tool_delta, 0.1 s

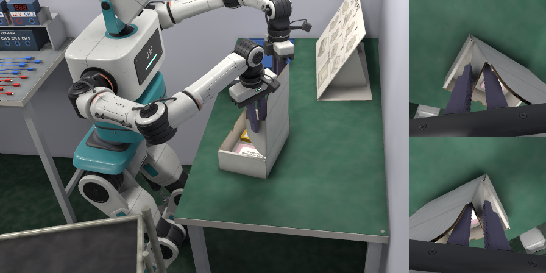R 47 928 1214, 5 99 11, -87 10 -49, 17. L 125 927 1397, -5 99 -11, 26 -9 -96, 18. Base. Camera 1118, -7 61 79, 99 12 0

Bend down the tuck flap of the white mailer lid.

R497494501502498519513 L497504501498499482512
